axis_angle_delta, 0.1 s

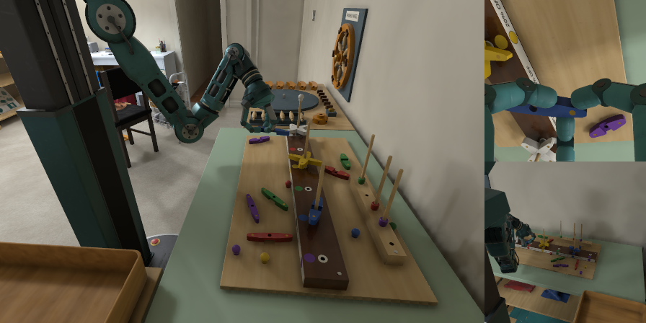R 456 85 127, 18 -4 -98, -66 74 -15, 18, tips 0 -18 136, 13 8 136, -16 9 136. Base. Camera 476 -694 476, -10 85 -51, 99 11 -1

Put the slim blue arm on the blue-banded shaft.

position: 1.7 -4.8 1.3; rotation: -0.35 0.44 -0.83 1.5; gripper: 0.4; thumb: 0.0 0.1 -0.1; index: -0.1 -0.1 -0.1; middle: 0.4 -0.2 -0.2
base: 0.0 0.0 0.0
